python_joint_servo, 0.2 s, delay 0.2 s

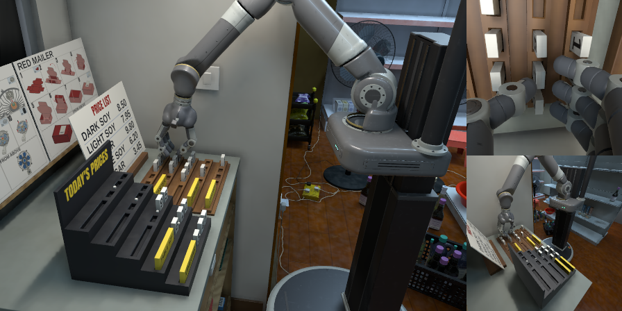R joints 21 41 13 98 -24 37 -2, 667 -120 932, 17 -2 -98, 98 -14 17, 17, tips 0 -21 176, 30 19 178, 0 20 178, -30 19 178. Torso joints 822. Base. Camera 478 1088 1541, -1 -89 -46, -100 -1 4
arm.servo_j([0.373, 0.724, 0.227, 1.714, -0.422, 0.644, -0.032])
arm.gripper.move(0.017)
arm.move_thumb(0.000, -0.021, 0.176)
arm.move_index(0.030, 0.019, 0.178)
arm.move_middle(0.000, 0.020, 0.178)
arm.move_ring(-0.030, 0.019, 0.178)
torso.move(0.822)
base.move(0.000, 0.000, 0.000)

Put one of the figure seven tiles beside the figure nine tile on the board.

arm.servo_j([0.364, 0.770, 0.215, 1.712, -0.421, 0.592, -0.016])
arm.move_index(0.030, 0.018, 0.178)
arm.move_middle(0.000, 0.019, 0.178)
arm.move_ring(-0.030, 0.018, 0.178)
